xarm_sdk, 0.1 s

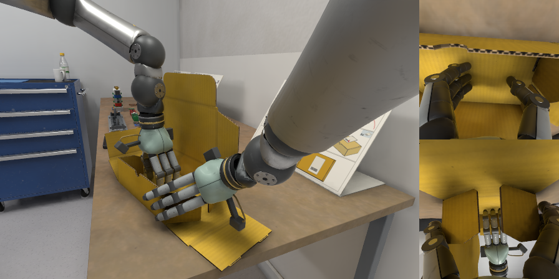R 467 -163 42, 9 80 -59, -99 11 -1, 126, tips 0 -95 133, 23 89 137, 0 90 137, -23 101 131. L 473 -35 21, 5 -2 -100, 13 99 -1, 64, tips 0 42 145, 23 -40 146, 0 -40 147, -23 -40 147. Base. Camera 148 -485 310, 73 62 -31, 65 -76 3
right.set_servo_cartesian([467.5, -162.8, 42.2, -179.1, 53.6, -95.5])
right.set_gripper_position(850)
right.move_thumb(0.0, -95.1, 133.2)
right.move_index(23.0, 88.8, 137.1)
right.move_middle(0.0, 89.6, 136.6)
right.move_ring(-23.0, 100.5, 130.9)
left.set_servo_cartesian([472.7, -34.7, 21.0, -179.2, 2.7, 172.8])
left.set_gripper_position(433)
left.move_thumb(0.0, 41.6, 145.3)
left.move_index(23.0, -40.3, 146.5)
left.move_middle(0.0, -40.3, 147.0)
left.move_ring(-23.0, -39.9, 146.7)
base.move(0.0, 0.0, 0.0)

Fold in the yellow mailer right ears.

right.set_servo_cartesian([469.1, -158.3, 39.1, -179.2, 53.5, -94.3])
right.move_thumb(-1.0, -88.3, 138.3)
right.move_index(23.0, 88.4, 137.3)
right.move_middle(-1.0, 85.4, 139.3)
right.move_ring(-22.0, 90.3, 138.9)
left.set_servo_cartesian([472.3, -33.5, 3.8, -179.7, 3.6, 173.1])
left.set_gripper_position(475)
left.move_thumb(0.0, 48.5, 145.8)
left.move_index(23.0, -64.2, 146.6)
left.move_middle(0.0, -40.2, 147.0)
left.move_ring(-23.0, -40.1, 146.7)
